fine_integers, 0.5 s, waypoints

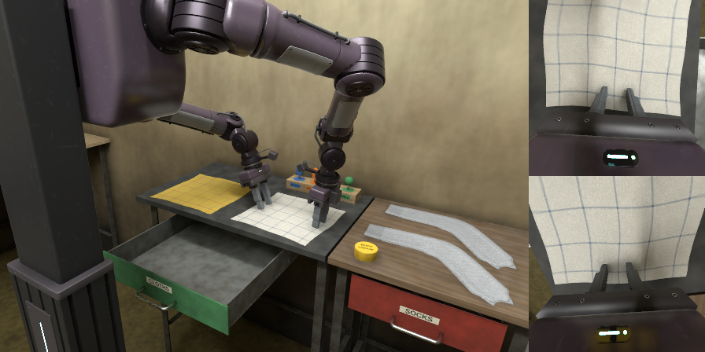R 498 -276 814, 1 10 -99, 100 -7 0, 33. L 514 -77 816, -3 -38 -93, -100 8 0, 34. Base. Camera -430 -634 1327, 80 48 -36, 51 -86 1
49811,-27594,81429,-22462,-20884,-1171,3272,51417,-7741,81607,19180,-20834,3781,3353,0,0,0

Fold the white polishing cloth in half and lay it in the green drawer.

49774,-27686,81223,-22452,-20874,-1169,2510,51355,-7653,81291,19244,-20814,3756,2258,-8,1,1
